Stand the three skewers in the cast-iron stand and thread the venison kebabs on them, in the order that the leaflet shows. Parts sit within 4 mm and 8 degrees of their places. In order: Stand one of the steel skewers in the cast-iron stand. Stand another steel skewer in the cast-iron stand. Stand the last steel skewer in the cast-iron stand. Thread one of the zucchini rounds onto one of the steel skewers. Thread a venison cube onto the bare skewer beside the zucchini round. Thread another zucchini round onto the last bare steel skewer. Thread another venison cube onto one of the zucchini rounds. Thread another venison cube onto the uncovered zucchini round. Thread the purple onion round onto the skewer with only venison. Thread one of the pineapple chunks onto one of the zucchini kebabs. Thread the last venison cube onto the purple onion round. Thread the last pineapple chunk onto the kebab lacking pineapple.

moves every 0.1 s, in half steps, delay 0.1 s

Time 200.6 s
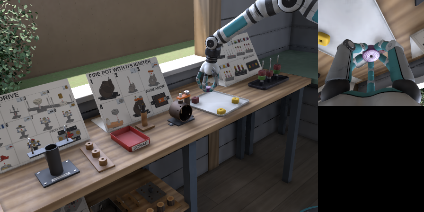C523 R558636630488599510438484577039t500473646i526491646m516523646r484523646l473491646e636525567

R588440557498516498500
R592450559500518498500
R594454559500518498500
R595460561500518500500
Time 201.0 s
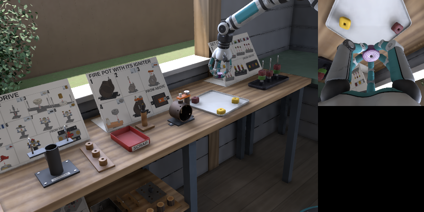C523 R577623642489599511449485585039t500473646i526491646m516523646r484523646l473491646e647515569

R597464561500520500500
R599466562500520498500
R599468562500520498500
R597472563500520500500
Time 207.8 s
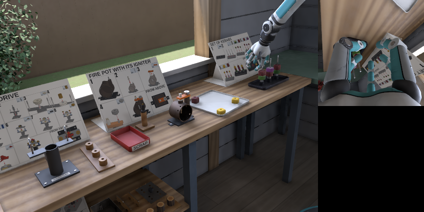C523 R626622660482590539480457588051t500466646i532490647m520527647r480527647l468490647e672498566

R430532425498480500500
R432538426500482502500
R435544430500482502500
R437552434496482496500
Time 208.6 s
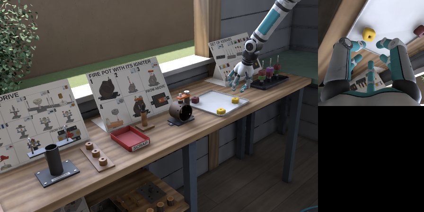C523 R597643630480595524454469584051t500466646i532490647m520527647r480527647l468490647e654506565

R495526492489498493500
hold
hold
hold
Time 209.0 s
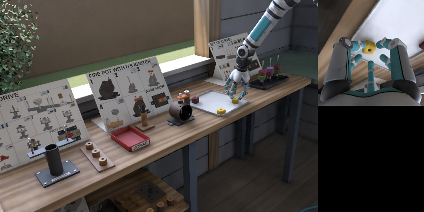C523 R595651628486598515451480585051t500466646i532490647m520527647r480527647l468490647e649513569

hold
hold
R502498502
R502498504
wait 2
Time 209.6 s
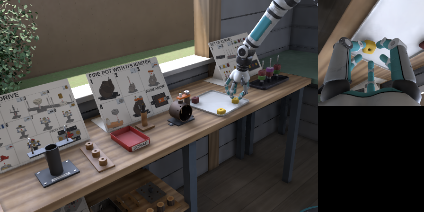C523 R595651628486598515451480585051t500466646i532490647m520527647r480527647l468490647e649513569

R502508500
R504518500
R504522500
R502522500
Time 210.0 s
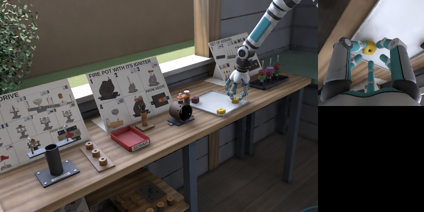C523 R595653628486598515451480585051t500466646i532490647m520527647r480527647l468490647e649514570

R502518500
R502514500t500501500i498500500m499499500r502498500l502501500
R502508500t500505500i495501500m497496500r504495500l505502500
Rt500508500i492502500m495493500r506493500l509503500
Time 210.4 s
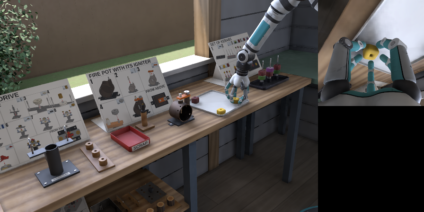C523 R595657628486598515451480585051t500466646i532490647m520527647r480527647l469490647e647517571

Rt500510500i490503500m493491500r506491500l511503500
R502498498t500511500i489504500m493491500r504495500l511503500
Rt500499500i500500499m500500499r504495499l501500499
Rt500503498i495501497m496494496r503496497l507502496
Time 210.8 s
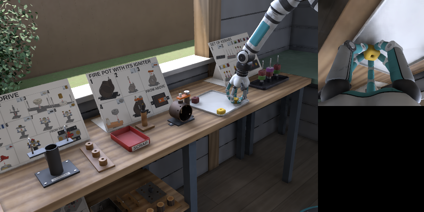C523 R595658628486598515451480585035t500475647i525492648m515522648r486520648l475492649e647517571

Rt500507496i489503494m493489493r507490494l513504493
Rt500512495i483505492m489485492r509488492l517506492
R502494500t500512494i482506491r509487492l518506491
R502468500m489485492
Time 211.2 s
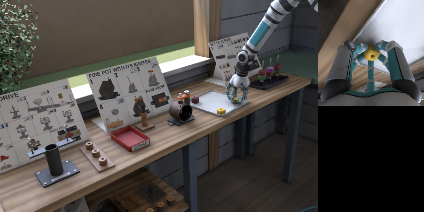C523 R595658628486598515451480585032t500475647i525492647m515521647r487518646l476492647e647517571

R504438502t500511495
R509414509i483505492m490485492r510488493
R518406516500502500500i483504492
R531408531500506498500
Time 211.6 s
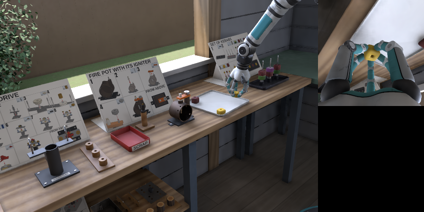C523 R596646629486598515451480585032t500476646i525493647m514520647r486518646l477492647e651510568

R543416544498510498500
R550426553498512500500
R558434558500512500500
R563442564500514498500
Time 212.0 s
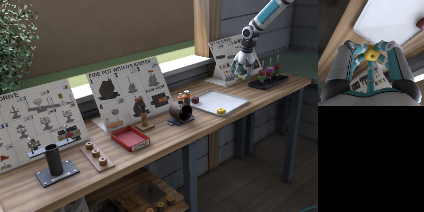C523 R604628638487598515457480588032t500475646i525492647m515520647r487518646l477492647e660502565

R563450566498514498500
R565456568498514498500
R567460570500514498500
R568466572500514500500
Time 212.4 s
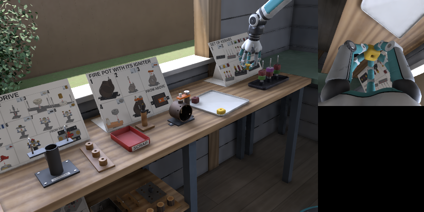C523 R618616653489598515466482592032t500475646i525492647m515520647r487518646l477492647e667501567

R570470571500514500500r510489493
R570474571500514498500
R570476571500514498500
R572482573500514500500
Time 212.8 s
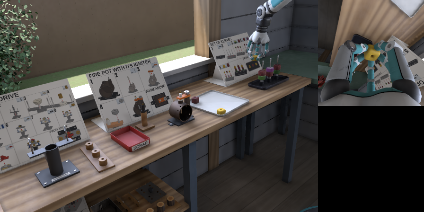C523 R633610669491598516476482595032t500475646i525492647m515520647r487518646l477492647e673504574

R570488571500514500500
R560498560500512500500
R545506546502508500500
R524504524
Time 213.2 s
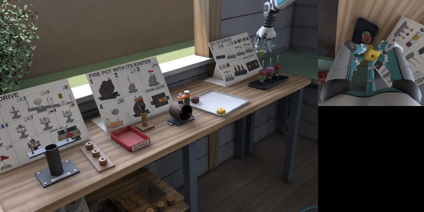C523 R648608684493599516486483598032t500475646i525492647m515520647r487518646l477492647e678510582

R509500505
R502496498
hold
hold
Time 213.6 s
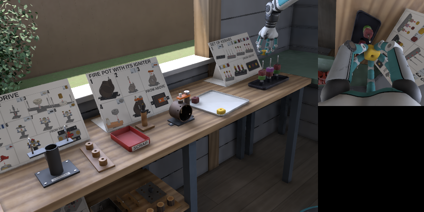C523 R651609688493598517487483598032t500475646i525492647m515520647r487518646l477492647e679512584

hold
R500498496
R499496494
R499496494
hold
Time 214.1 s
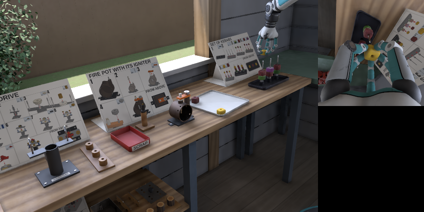C523 R651608688493598517487483598032t500475646i525492647m515520647r487518646l477492647e679512584

Rt500512494i483503492m490485492r511490493l517505492
hold
R500514498
R498542500
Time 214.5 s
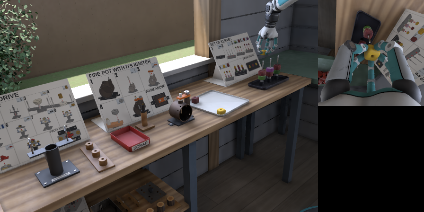C523 R651609688493598517487482598032t500476646i525492647m515520647r487518646l477492647e679512584

R498550498
R500532498
R502516498
R502512498
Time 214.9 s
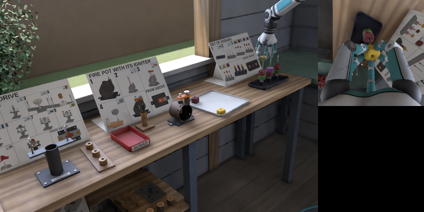C523 R651618688493598517487483598032t500476646i525492647m515520647r488518646l477492647e678515586

R500520498
R500532496
R500540496
R502540498
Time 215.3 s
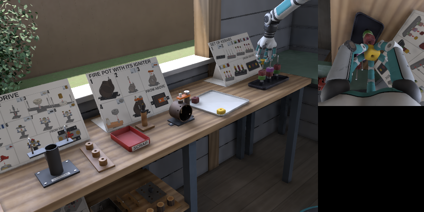C523 R651624688493598517487483598032t500476646i525492647m515520647r488518646l477492647e677517588

R502536498
R502526498i483505492r509489493l517504492
R500518496t500506497i491502496m494493496r505494497l509502496
R500512496t500499500i499500500m500499500r501500500l500501500
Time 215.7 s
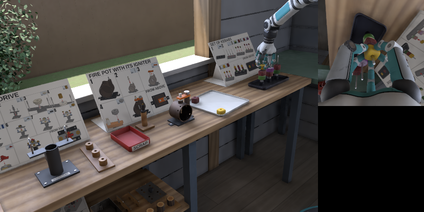C523 R651631688493598517487483598032t500476646i525492647m515520647r487518646l477492647e677520590

R502504498i500499500m501500500r500501500l499500500
Ri500500499m501500500
Rt500500499i500500499m500501499r500501499l500500499
R500498498t500499499i501500499r499501499l499500499
Rt500495500i504499500m502504500r497504500l495498500
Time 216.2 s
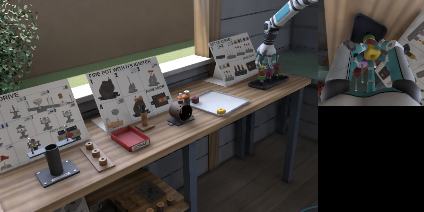C523 R651633688493598517487483598036t500473647i527491647m517522647r486520647l475492647e677521591

Rt500491500i507498499m504507499r494508500l491497499
Rt500493501i506498500m504506500l493498500
Rt500497500i503499500m502503500l496499500
R500492498t500501500i499500500m499500500r499501500l501500500
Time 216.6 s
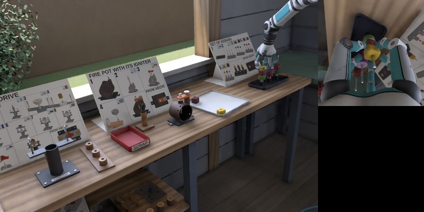C523 R651633688493598517487483598050t500466646i532489646m520527646r482526646l468490646e677521591

R500466498m499499500l501500500
R498438496
R485422487506498501500
R466422479514494503500
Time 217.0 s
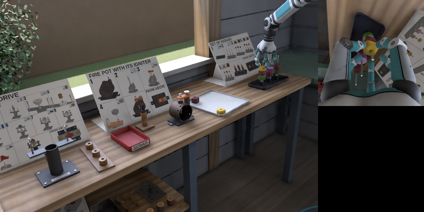C523 R650626688493598517487482598051t500467646i532489646m520527647r481527646l468489647e677518589

R438448466525488506500
R415480454533484511500
R406498449535484513500
R407502451533482513500
